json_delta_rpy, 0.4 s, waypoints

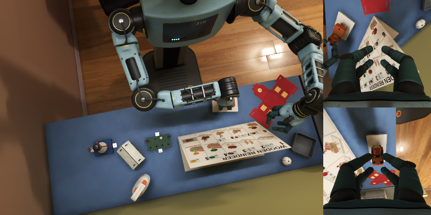R 372 141 869, 3 21 -98, -97 22 2, 20, tips 18 -18 131, 19 19 131, -19 16 131, -19 -16 131. L 515 285 971, 16 -22 -96, 86 51 3, 17, tips 18 17 131, 19 -16 131, -19 -17 131, -19 16 131. Base. Camera 529 -186 1869, -18 4 -98, 19 98 0

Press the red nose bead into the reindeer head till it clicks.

{"right": {"position": {"x": -1.8, "y": 0.6, "z": -1.7}, "rotation": {"roll": -4.7, "pitch": 0.3, "yaw": 3.1}, "grip": 0.16, "thumb": {"thumb_x": 0.0, "thumb_y": 0.9, "thumb_z": 0.2}, "index": {"index_x": 0.0, "index_y": -1.0, "index_z": -0.2}, "middle": {"middle_x": 0.0, "middle_y": 0.6, "middle_z": 0.0}, "ring": {"ring_x": 0.0, "ring_y": -0.5, "ring_z": 0.0}}, "left": {"position": {"x": 0.0, "y": 0.4, "z": -0.1}, "index": {"index_x": 0.0, "index_y": 0.0, "index_z": 0.3}, "middle": {"middle_x": 0.0, "middle_y": -0.1, "middle_z": 0.0}, "ring": {"ring_x": 0.0, "ring_y": 1.0, "ring_z": 0.1}}}
